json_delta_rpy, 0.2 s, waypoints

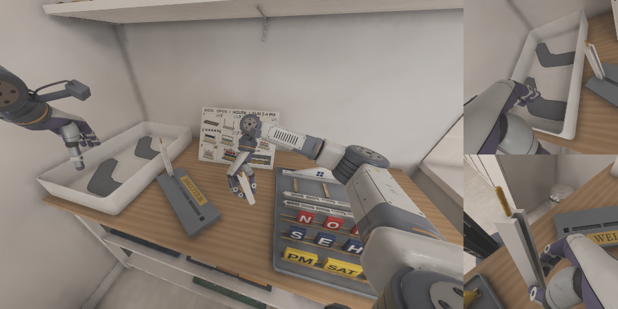R 438 -211 145, -60 -21 -77, 9 94 -33, 18, tips 15 30 124, 23 63 125, 6 63 125, -10 42 56, -22 42 51. L 592 200 310, 0 0 -100, -100 0 0, 96, tips 15 12 123, 21 -106 124, 4 -106 125, -13 -107 122, -28 -104 102. Base. Head -22 35. Camera 132 -33 544, 76 -30 -57, -37 -93 0

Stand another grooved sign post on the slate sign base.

{"right": {"position": {"x": 22.3, "y": 117.8, "z": -3.1}, "rotation": {"roll": 16.7, "pitch": 8.3, "yaw": 18.3}, "grip": 0.04, "thumb": {"thumb_x": 1.0, "thumb_y": 12.0, "thumb_z": -3.6}, "index": {"index_x": -0.6, "index_y": -5.2, "index_z": -1.3}, "middle": {"middle_x": -0.3, "middle_y": -5.4, "middle_z": -1.9}, "ring": {"ring_x": -0.5, "ring_y": -0.5, "ring_z": 0.6}, "little": {"little_x": 0.4, "little_y": 0.0, "little_z": -0.1}}, "left": {"position": {"x": -0.3, "y": 0.2, "z": 0.1}, "rotation": {"roll": -0.1, "pitch": 0.0, "yaw": 0.0}}, "head": {"pan": 0.6, "tilt": 0.3}}
